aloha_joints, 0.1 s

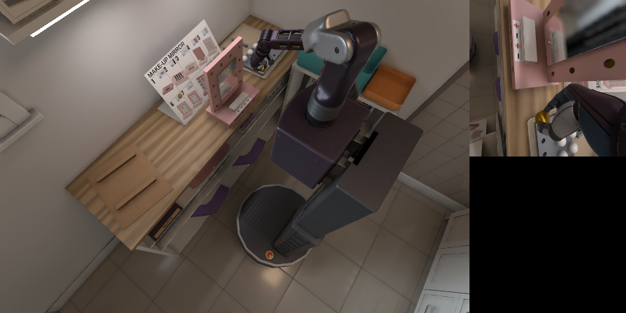R joints 50 64 -65 86 62 -63 -21, 477 -405 934, -17 -50 -85, 73 51 -46, 9, tips 11 25 104, 13 56 105, 5 37 53, -9 36 47, -18 35 43. Torso joints 780. Base. Camera -18 352 1817, 30 -31 -90, -77 -64 -4
[0.877, 1.125, -1.143, 1.494, 1.087, -1.094, -0.374, 0.11, 0.011, 0.025, 0.104, 0.013, 0.056, 0.105, 0.005, 0.037, 0.053, -0.009, 0.036, 0.047, -0.018, 0.035, 0.043, 0.780, 0.000, 0.000, 0.000]

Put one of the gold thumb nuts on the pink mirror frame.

[0.949, 1.119, -1.269, 1.732, 0.862, -1.187, -0.682, 0.00, 0.017, 0.051, 0.093, 0.017, 0.029, 0.093, 0.005, 0.037, 0.054, -0.009, 0.036, 0.046, -0.018, 0.035, 0.043, 0.780, 0.000, 0.000, 0.000]
